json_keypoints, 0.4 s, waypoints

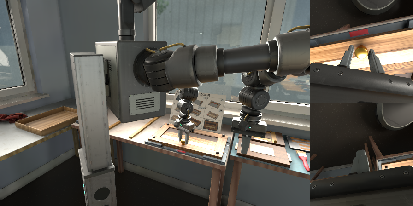R 381 -345 211, 0 0 -100, -59 81 0, 0. L 382 37 62, 1 0 -100, -20 98 -1, 37. Base. Camera -206 -734 593, 44 85 -30, 89 -46 0
{"right": {"points": [380.7, -345.0, 331.4, 386.6, -352.7, 211.4, 374.7, -336.6, 211.5]}, "left": {"points": [380.9, 37.2, 182.2, 376.1, 64.8, 62.0, 387.6, 8.7, 62.3]}, "base": [0.0, 0.0, 0.000]}

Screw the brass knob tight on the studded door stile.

{"right": {"points": [380.8, -344.8, 331.4, 386.7, -352.6, 211.4, 374.8, -336.4, 211.4]}, "left": {"points": [380.9, 38.1, 182.0, 363.2, 58.7, 61.6, 400.6, 15.3, 62.3]}, "base": [0.1, 0.0, 0.000]}
